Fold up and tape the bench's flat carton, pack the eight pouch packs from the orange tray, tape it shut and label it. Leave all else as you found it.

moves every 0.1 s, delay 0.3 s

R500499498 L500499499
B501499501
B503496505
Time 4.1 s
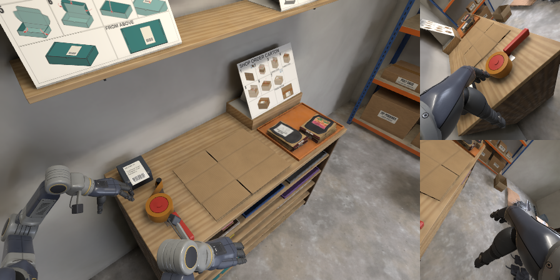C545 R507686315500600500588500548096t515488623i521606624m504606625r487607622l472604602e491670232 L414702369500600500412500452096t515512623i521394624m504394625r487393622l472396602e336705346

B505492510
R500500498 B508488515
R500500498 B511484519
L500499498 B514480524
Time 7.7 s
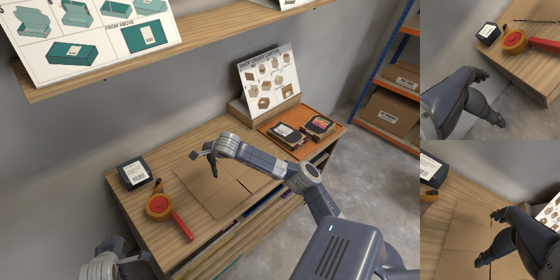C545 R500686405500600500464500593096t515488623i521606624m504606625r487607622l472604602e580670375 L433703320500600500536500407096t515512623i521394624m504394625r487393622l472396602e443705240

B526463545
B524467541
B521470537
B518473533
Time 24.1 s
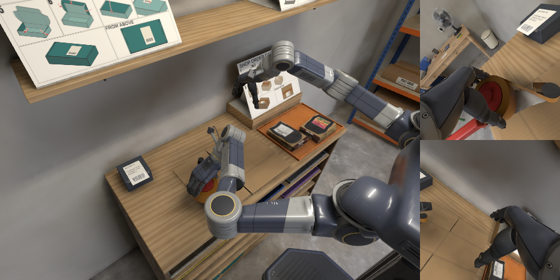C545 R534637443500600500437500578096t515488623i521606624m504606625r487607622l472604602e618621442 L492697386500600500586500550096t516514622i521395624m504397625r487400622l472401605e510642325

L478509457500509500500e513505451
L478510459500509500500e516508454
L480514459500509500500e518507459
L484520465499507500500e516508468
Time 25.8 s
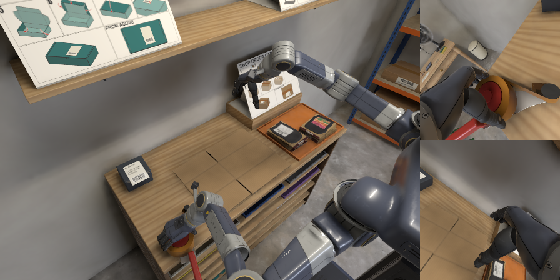C545 R534636442500600500437500578096t515488623i521606624m504606625r487607622l472604602e618621442 L472721347500600500597500524096t515514622i521394624m504397625r487400622l472401605e522649281

L501500500t500502500i500496499m500497500r500497500l500496497
L502499500t500501500i500495498m500496499r500496500l500495497
L502497500t500507495i500488492m500489494r500487495l500489493
L502494500t500514491i500487490m500483489r500481490l498480484
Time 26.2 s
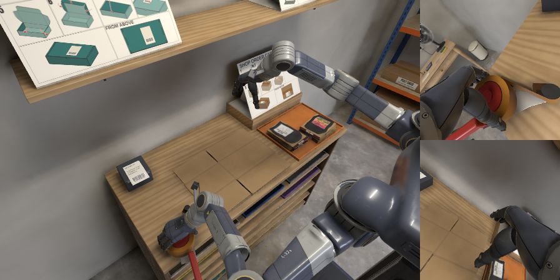C545 R534636442500600500437500578096t515488623i521606624m504606625r487607622l472604602e618621442 L472721347500600500597500523096t515518621i521393624m504396625r487398622l472401604e522649281

L501486500t501511492i500489492m500488492l498484487
L501476499t500504496i500495496m500493495r500492494l500493493e498486499
L502463499i500499499l501501501e498479497
L502457500e498478498
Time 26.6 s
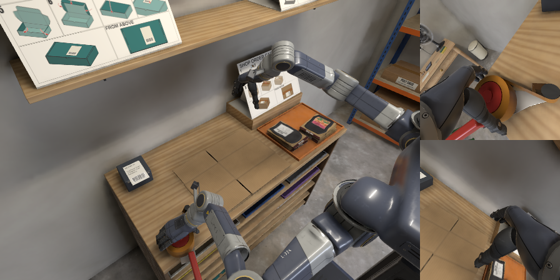C545 R534636442500600500437500578096t515488623i521606624m504606625r487607622l472604602e618621442 L472720347500600500597500523096t515525616i521382617m504384619r487385617l471386595e522649281

L502471500e499485498
hold
L501499500
hold
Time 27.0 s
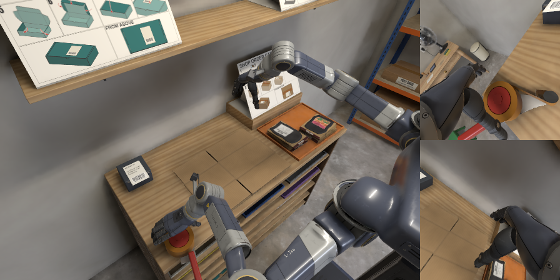C545 R534637442500600500437500578096t515488623i521606624m504606625r487607622l472604602e618621442 L472706347500600500597500524096t515530612i521378613m504377614r487377611l471380590e522641279

hold
hold
R503499500
R504499500
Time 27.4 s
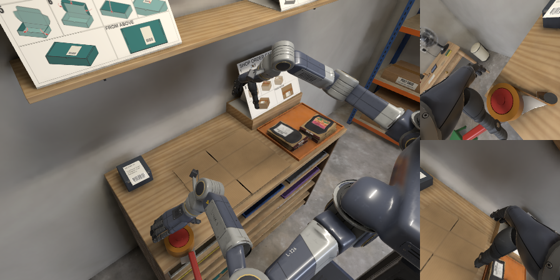C545 R534636442500600500437500578096t515488623i521606624m504606625r487607622l472604602e618621442 L472704347500600500597500524096t515529612i521378613m504377614r487377611l471381590e522639279

hold
hold
hold
Lt505497503i500499500
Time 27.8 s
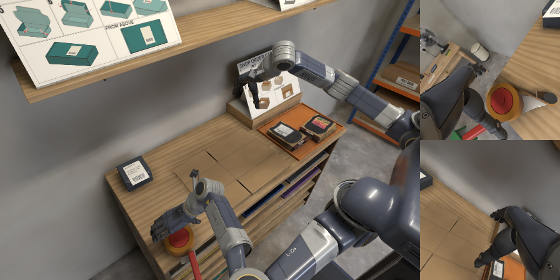C545 R534636442500600500437500578096t515488623i521606624m504606625r487607622l472604602e618621442 L472704347500600500597500523096t515529612i521378613m504377614r487377611l471381590e522639279

Lt533477508i502493496m500495500r500498500
R502499500 Lt558446500i503490493m500485497r499492497l498499499
Lt558418480i505485488m501479494r497488494l494498498
Lt525406462m501478489r496484489l492499498
Lt485419459i502492493r497489492l492499498
Lt472453478i501495496l495498497
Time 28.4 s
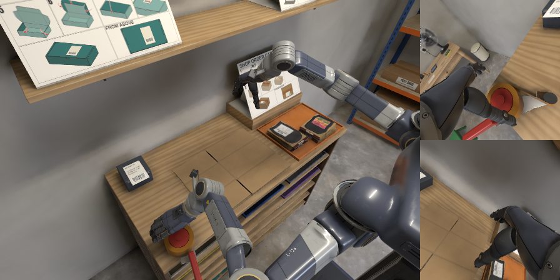C545 R534636442500600500437500578096t515488623i521606624m504606625r487607622l472604602e619621442 L472704347500600500597500524096t551506620i523371609m504370614r487373610l470381590e522639279

Lt479482494i501497497m500498498r499497497l497498497
Lt488494500
Rt505503501i500503499 Li500498498
Rt534524502i501513494m500508499r500503499 Li500498497
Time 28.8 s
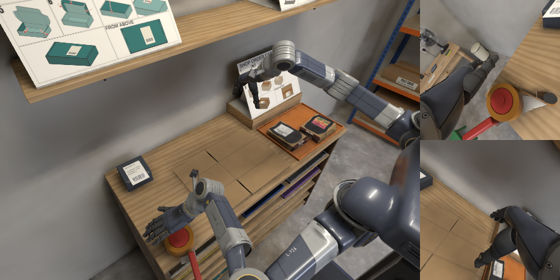C545 R534636442500600500437500578096t515488623i521606624m504606625r487607622l472604602e619621442 L472704347500600500597500524033t564400574i527357598m505348603r483357599l461378586e522639279

Rt556554489i503522488m500522494r499512496l498504497 Lt501500500
Rt551579468i505531477m500535486r497524488l494507495 Lt501501500
Rt513585454i504523481m500534481r496527484l491513489 Lt499500500
Rt484563463m501519487r497518487l491515486 Lt496499500
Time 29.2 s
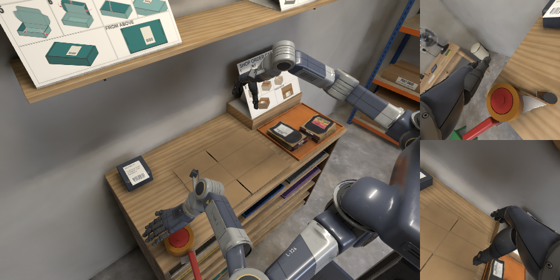C545 R534636442500600500437500578096t539502625i522614621m504612625r487609621l472605602e619621442 L472704347500600500597500524029t556396574i527358599m504347602r482356598l460377585e522639279

Rt478533480i501506493m501509491r498510492l494511489 Lt494498501
Rt488511494m500505495r499508492 Lt497499500
Rt493503499i501504495l498504496 Lt498499500
Rt497502500l499505494 L503498505501501500500t502501500
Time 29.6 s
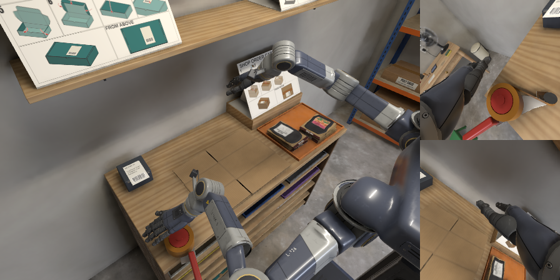C545 R534636442500600500437500578036t571592581i526638604m504648607r484637606l464615595e619621442 L472704347500600500597500524029t556397574i527359600m504347602r482356598l460377585e522639279

Rl499504495 L513493525505507497500
Ri500504496 L530484555512515493500
L547474576517523491500t501500500
Ri500503496 L556467578519526491500
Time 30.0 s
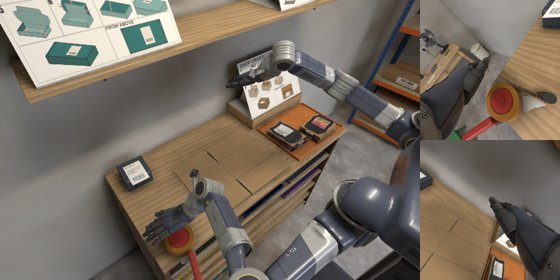C545 R534636442500600500437500578028t556603575i526639602m504654602r483644598l461620588e619621442 L473704349501600502598499522028t554396574i527359600m504347602r482356598l460377585e521640280

Ri500503496 L550468561516522493500
Ri501504495 L532478534510514496500
Ri501504495 L513490512t501500500
Ri500502497 L503498501502501499500
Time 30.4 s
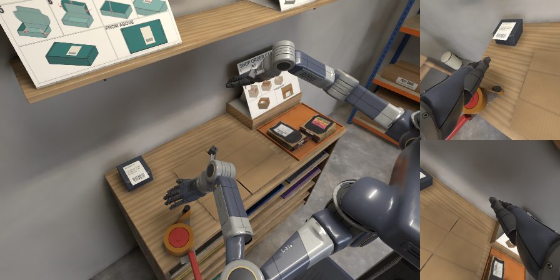C545 R534636443500600500437500578029t556604575i526642600m504653602r483645598l461620589e619621442 L490694378515597520599486491028t556396575i527359600m504347602r482356598l460377585e518644286

Ri500502497 Lt499500500
Ri500502497 Lt497499500
Ri500502498 L501499500
L501499501501498497500t499499500
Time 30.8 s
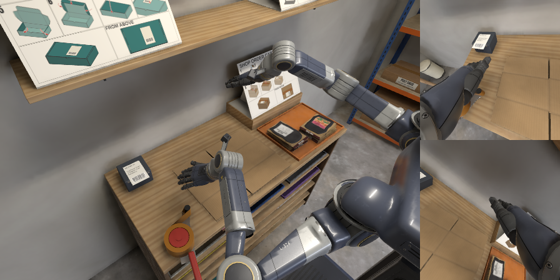C545 R534636442500600500437500578029t556604575i527643598m504653602r483645598l461620589e618621442 L498688387522594527596484477029t557397574i527359600m504347602r482356598l460377585e517646288

Ri500502497 L500500502504494492500t501500500e502514501
L498501503508491485500e505525503
Ri501500500 L497502505511488477500t501500500e508534504
Ri500499501 L497503505514485471500t502501500e511539506
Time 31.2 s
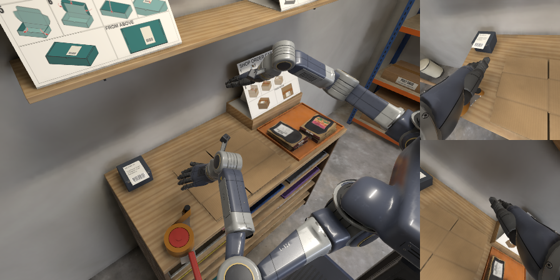C545 R534636442500600500437500578030t556604575i527644597m504653602r483645598l461620589e619621442 L498688387525592529596481479028t555396574i527359600m504347602r482356598l460377585e518648289

L499504504515484468500t499500500e515543507
L499504502516485466500e518543509
L499503500517487467500t499500500e520539510
L499502498516489471500
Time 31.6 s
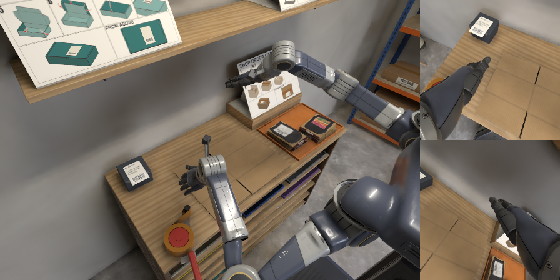C545 R534636442500600500437500578030t556604575i527644597m504653602r483645598l461620588e618621442 L497689390548571551586449491029t557397574i527359600m504347602r482356598l460377585e523665290

L499502497513492477500e516525508
L500501497508495485500
L501500499504498492500
L501499500501499498500
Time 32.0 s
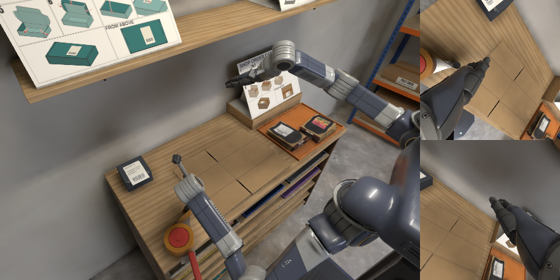C545 R534636442500600500437500578030t556604575i527643597m504653602r483645598l461620588e619621442 L497689391560534573559420489028t555396574i527359600m504347602r482356598l460377585e530677293

hold
hold
hold
R515515501492509505500
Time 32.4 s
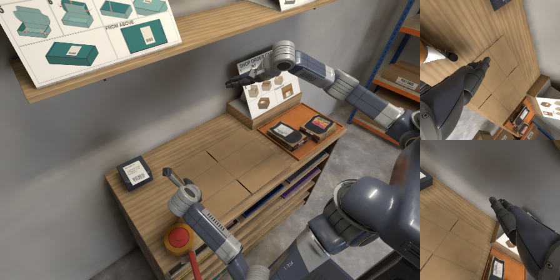C545 R534636442500600500437500578030t556604575i527643597m504653602r483645598l461620588e619621442 L497689391560519578547413485029t555396574i527359600m504347602r482356598l460377585e533681294

R528531503483518509500
R534538505479521511500
R534538504479521511500
R534538503480522511500e536548514
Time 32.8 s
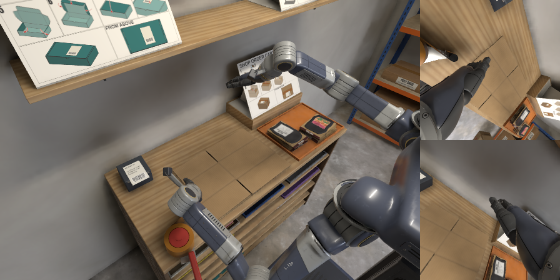C545 R538641442495600492444504583030t556604575i527643597m504653602r483645598l461620588e624629447 L496689391560519578547413485029t555396574i527359600m504347602r482356598l460377585e533681294

R533538501480522511500
R533538501479521511500
R534539501479520510500
R534539502480521510500
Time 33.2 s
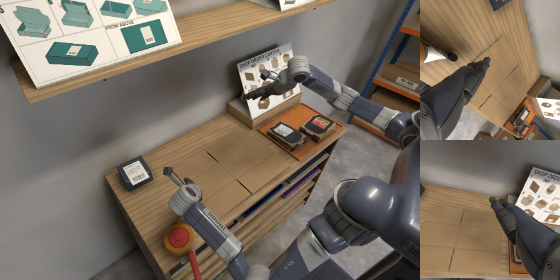C545 R551657443472590468471524593030t556604575i527643597m504653602r483645598l461620588e639650453 L497689391560519578547413485029t555396574i527359600m504347602r482356598l460377585e533681294

R533539501480521511500e543555477
R533539500480521511500
R533539499480520510500
R532539499481520510500
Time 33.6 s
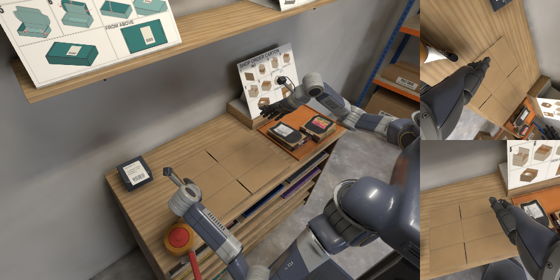C545 R564674443445571456494549587030t556604575i527643597m504653602r483645598l461620588e657676447 L497689391560519578547413485029t555396574i527359600m504347602r482356598l460377585e533681294

R530536499482519510500
R519522498488512506500 L501500499
hold
hold
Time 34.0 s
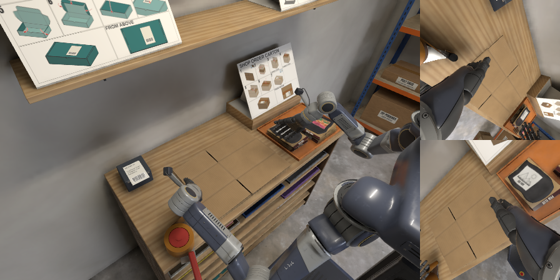C545 R577690444422547459508573568030t556604575i527643597m504653602r483645598l461620588e673698423 L497689391560519578547413485029t555396574i527359600m504347602r482356598l460377585e532681294

hold
R501500500
hold
R497504507 L499504503
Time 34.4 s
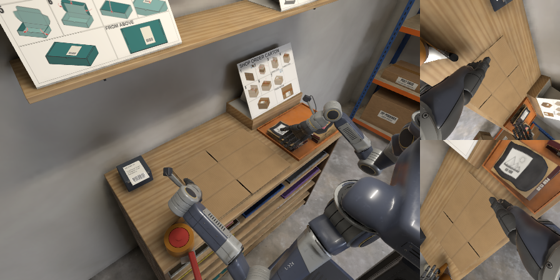C545 R580693443418541461510578562030t556604575i527643597m504653602r483645598l461620588e674700419 L497689391560519578547413485029t555396574i527359600m504347602r482356598l460377585e532681294

R487512521e498494511 L493515509
R480518531500501500500e495491516 L488524513
R479521534e492490517 L487526515
R482519530e492492514 L489523513500500500500
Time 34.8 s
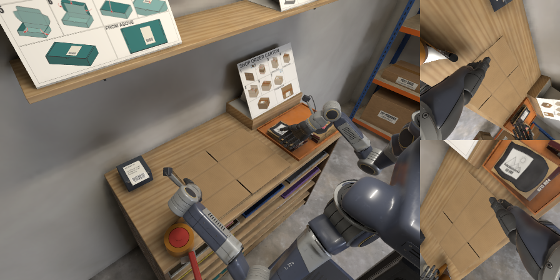C545 R578695446418542461510578562030t556604575i527643597m504653602r483645598l461620588e673699421 L496691392560519578547413485029t555396574i527359600m504347602r482356598l460377585e532681296

R487516521e493494510 L493518509
R493514512 L496514504
R498513505 L499511501
R500513501 L501510500
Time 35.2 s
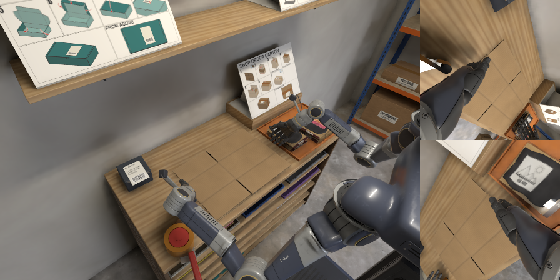C545 R570703458418542461511578562030t556604575i527643597m504653602r483645598l461620588e671696427 L491701397561519577547413485029t555396574i527359600m504347602r482356598l460377585e530682301

R501513499 L501510500
R501510499 L501507500
Lr499500500
Lr499499499
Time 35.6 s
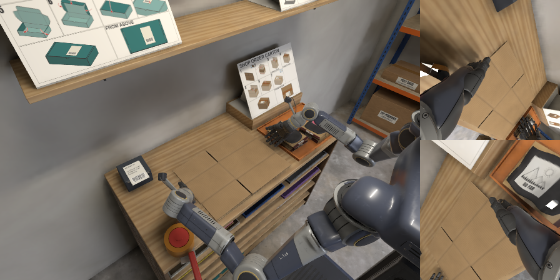C545 R567709462418542462511578562030t556604575i527643597m504653602r483645598l461620588e670696426 L489706399560519577547413485029t555396574i527359600m504347602r482356598l460377585e531683303

R500502500
Rr498501498 Lm499499499r498498498
R498501497r498502498 L505501503
R493498493 L510500506r497497497
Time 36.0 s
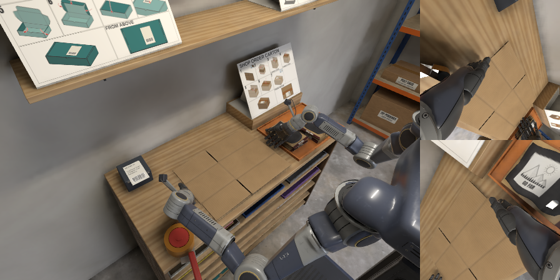C545 R568711462418542462511577562030t556604575i527643597m504653602r484644599l461620588e670697425 L489708398560520578548413485028t555396574i527359600m505347603r484357600l460377585e531683303

R490497491499499502500r498501498 L513499508m499499499r497497497
R492497492r498501499 L511500506
R495495494498500502500r500499500 L508501504m500501500r496498498
R495491494 L507501503501500498500m500501501r496500500
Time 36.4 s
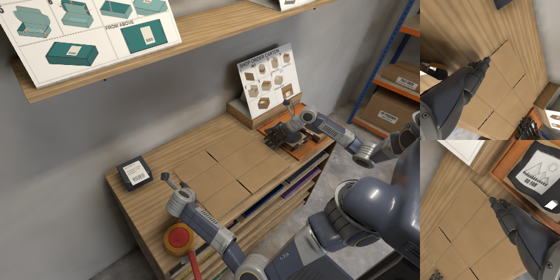C545 R566711460418542462511578562030t556604575i527643597m504653602r482646596l461620588e669697426 L491708400560520578548414485029t555396574i527358600m504346602r484355597l460377585e531684303

R494488495r501498503 L507501503502501497500r495502501
R493485494500499501500r501499502 L506501503
R493482493501499500500m501496505r501497504 L506502503502501496500m500503504r495503503
R493479492502499498500m501494507r501494507e493489515 L507502504m500504505r495502502
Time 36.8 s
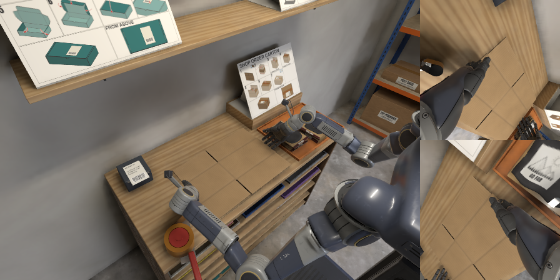C545 R563708458417541462510579561031t556604575i527643597m504657598r481648593l461621588e667696426 L493707402559521578549414486030t555396574i527358600m504344599r484352594l460377585e532685303

R492476491502499497500m500493508r501493508e491486519 L509502504503501495500m500505506r495504505
R490473490503499497500r501493508e487484519 L510502505
R489471489503499496500m500494507r501492508 L511502506504501494500m499506507r494506508
R489469489503498496500m500494507r500495504 L513502508504502493500m498505506r494508509
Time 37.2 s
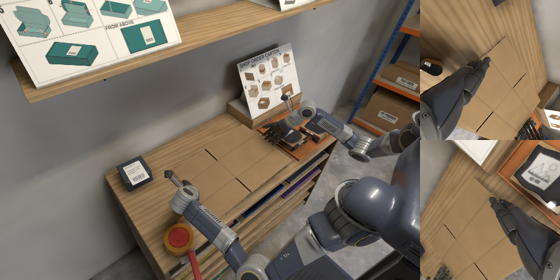C545 R562701457419546464514576564031t556604575i527643597m505656598r482648594l461621588e665693431 L493707402559520578549414486031t555396574i527358599m505343598r483351592l460377585e532685303

R489469489502498497500m500494507r500492507 L516502510504502493500m497506507r494508510
R490470490502498498500m499494507r500496503 L520502513505502492500m497507508r493508509
R493478492501498499500r500493505 L520502513m497508509r494511514
R495490494m499492509r500495504 Lm497509510r493513515
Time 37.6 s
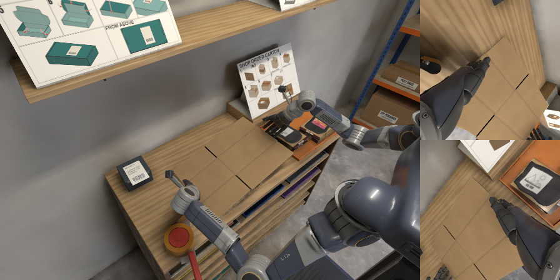C545 R559688455423555468521569569030t556604575i527643597m505654601r483646597l461621588e658685440 L494706403559519579548414485030t555396574i527358599m506344598r483348588l460377585e533685303

Rm499492509r500495504 L515502508504503492500m497510511r493514517
Rr500494506 Lr493515517
Rm500490511 Li500498497m497511511r494516518
Rm500489512r500493509 Lm497511512r494517518
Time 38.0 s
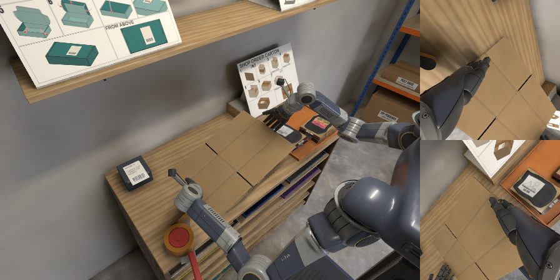C545 R558681454426560470524565572031t556604575i527643597m504657598r482648592l461621588e652678444 L496706404558519579548414485030t555396574i527358599m505344599r483349589l460377585e534686304

Rm500488513r500492510 Lm497511512r494518519
R496500493496498505500m499487514 L515501508m497511511r494518519
R495500493495498506500r500491511 L516501509m497511511r495517517
R494501492494498506500m499486515 Lr495518518
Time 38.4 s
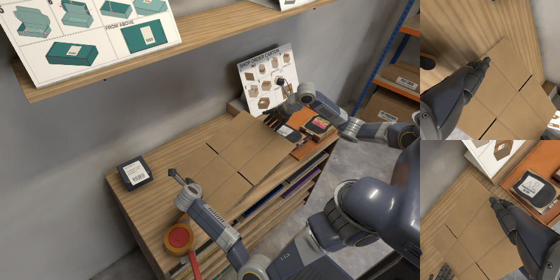C545 R558681454426560471524565572032t556604575i527643597m505657597r482649591l461621588e652678444 L496706404558519579548414485029t555396574i526359600m504346601r482351592l460377585e534686304

R494501492494498506500r500490512 L517501510r495519519
Rm499485516r500489513 Lr495520519
Rm499484516
Rm499483517r500489513l500499500 L515502508m498511510r496521519
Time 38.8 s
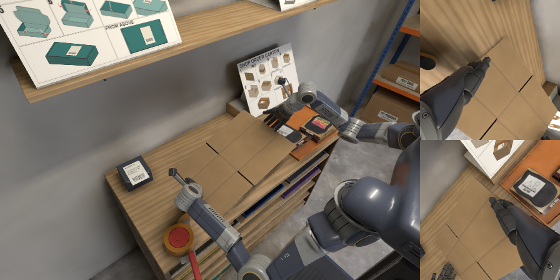C545 R558680454424558470523567571032t556604575i527643597m505658596r482649591l461621588e653678444 L496706405558520579549414486029t555396574i526359600m504346601r482351592l460377585e534686304

Rm499486513r500489511 Lm499507506r498515512
Rm499486512 Lm500506506
Rm499488511r499491509l499504495 Lm500504504r499514511
Rm498489509r499493507 Lm500505504r499513510
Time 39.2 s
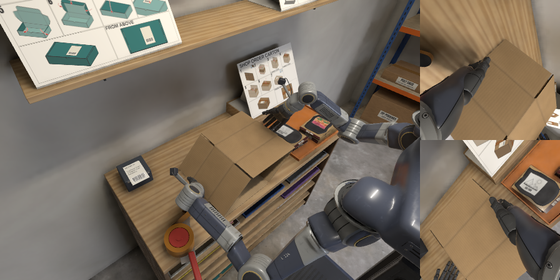C545 R557680453424557469522568570028t556604575i527643597m505651604r483644598l461620589e653679444 L498706406559518579547413484026t555396574i526359600m503352607r480360602l460377585e534687304

R496503494496498503500m498490508 L512501507m500504504r499512510
R495495493498498500500m497492507e496493504 L515500510504502493500m500503503r499512509
R494488493501498497500 L520500514505502493500m500502502r499511509
R493486493502498497500m497494506 L523499516506502493500r499510508
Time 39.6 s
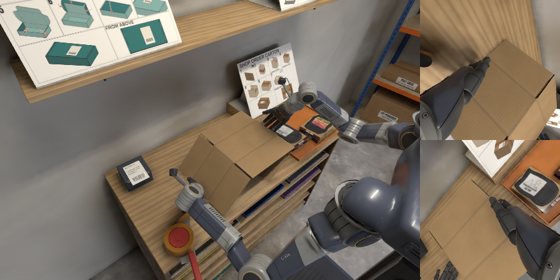C545 R557679454424557470522567571027t556604575i527643597m506648607r483642601l461620589e653678444 L498707405559517579546413484026t555396574i526359600m504352607r481360602l460377585e534687304

R493487492501498497500m497495505r499495505 L524499516505502493500m500501500r499507506e505506505
R493491491501499497500 L526499518505502493500m500499499
R491495490500499498500m497496504r499496504 L527499519505501494500m500497498r499506505
R489499489m497497503 L526499518505501493500m500496496r499505505
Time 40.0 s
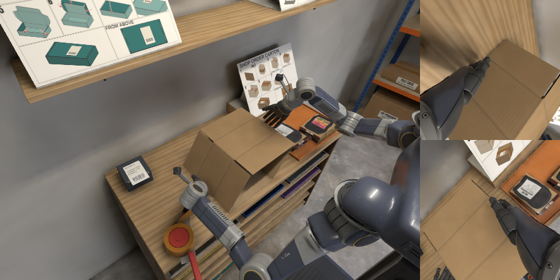C545 R556674452428564473526561575027t556604575i527643597m505648608r483641602l461621588e649672447 L503706410560513579543412482026t555396574i526359600m504352608r482361603l460377585e536688305

R486501487m497498502r498496503 L523500517505502492500m499499499r498505505
R484503487m497498502r499498502 L518500514505501492500m499498497
R484501486r500500499 L511498507505500493500r500504504
R482502482m500501500r500501499e485496495 L508497503506500494500r500504503
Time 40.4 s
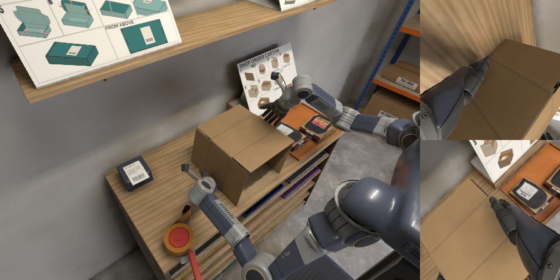C545 R552672449432569474529557577027t556604575i527643597m503648608r482639604l461621588e642666448 L511706416561507579538410478028t555396574i526359600m505349604r482360603l460377585e538691307

R479505480m501501500r500501498e483496494 L503497500506500493500r500501501
R475509478m501501499r501502497e480498490 L496498495508500491500r501500500
R472513477m502502498r501503497e478499487 L490499491510500488500r502500500
R471517476m502502497r501504497e479500486 L487500489511500487500r502500500
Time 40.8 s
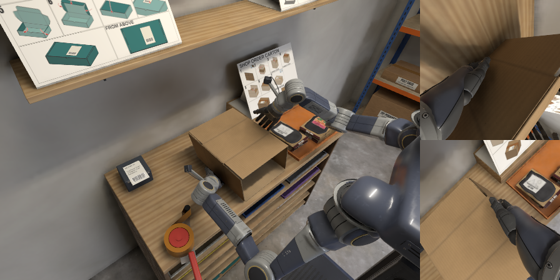C545 R544673442431567473528559576028t556604575i527643597m502650607r481641602l461621588e636666446 L515705419561495579530409471029t555396574i526359600m504347602r481361604l460377585e541693309

R473520476m501502497 L487500488511500487500r502500500
R475522478m501501498 L487500487511500487500i500499498r501500500
R478521481m500502497r500501499 L488501488510500488500i500498497r501500500
R488513489r500501498 L493500493506500493500
